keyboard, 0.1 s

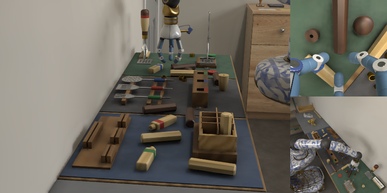R 107 455 1872, 1 100 -1, -14 -1 -99, 38, tips 0 -28 147, 24 13 146, -23 14 147. Base. Camera 512, 0 32 95, 100 0 0

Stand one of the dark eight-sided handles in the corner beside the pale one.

> d2 f2
